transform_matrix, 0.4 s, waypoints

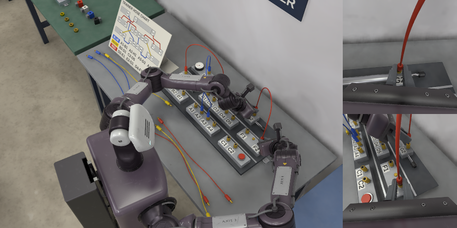R 605 23 92, 12 71 -70, 99 -16 1, 12. L 662 176 93, 71 1 -70, 1 -100 0, 12. Base. Camera -22 -532 1333, 23 55 -80, 90 -43 -4
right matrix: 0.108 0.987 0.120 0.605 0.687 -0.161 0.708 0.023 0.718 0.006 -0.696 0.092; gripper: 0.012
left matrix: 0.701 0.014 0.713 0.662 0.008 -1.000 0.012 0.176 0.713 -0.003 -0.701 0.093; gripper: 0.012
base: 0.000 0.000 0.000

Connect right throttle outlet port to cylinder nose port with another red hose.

right matrix: 0.114 0.987 0.113 0.602 0.700 -0.160 0.696 0.022 0.705 0.000 -0.709 0.067; gripper: 0.000
left matrix: 0.719 0.003 0.695 0.660 0.005 -1.000 -0.001 0.175 0.695 0.004 -0.719 0.067; gripper: 0.000
